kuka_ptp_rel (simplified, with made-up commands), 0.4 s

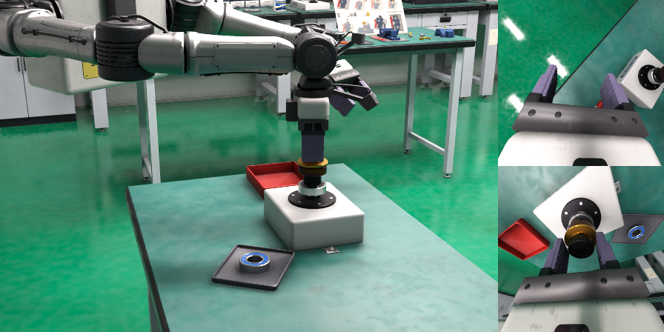R joints 88 2 -91 50 -91 88 8, 660 -1 158, 0 0 -100, 63 -78 0, 47. L joints 61 53 -65 119 -151 75 66, 582 251 187, 79 2 -61, 3 -100 0, 72. Torso joints 297. Base. Camera 1361 -900 521, -65 68 -33, 73 69 -2

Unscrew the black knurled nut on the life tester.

R: PTP_REL {A1 -0.03, A2 -0.03, A3 0.07, A4 0.00, A5 -0.17, A6 0.07, A7 47.13}
